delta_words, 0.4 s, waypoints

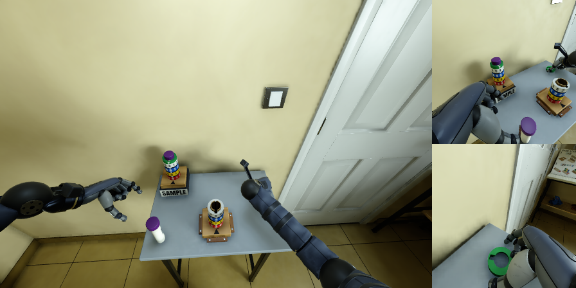R 188 662 481, -16 87 47, 95 0 32, 50, tips 15 2 125, 15 91 126, 6 44 74, -10 41 66, -21 39 60. L -263 469 273, 50 86 -8, -15 -1 -99, 51, tips 15 -2 125, 15 -92 126, 6 -44 74, -10 -40 66, -22 -39 60. Base. Camera 685, 0 64 77, 100 0 0

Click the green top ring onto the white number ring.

R up 1 close 17t500511500i500487500m500500500r500500500l500500500 L right 0 open 1t500500500i500500500m500500500r500500500l500500500 B500500500
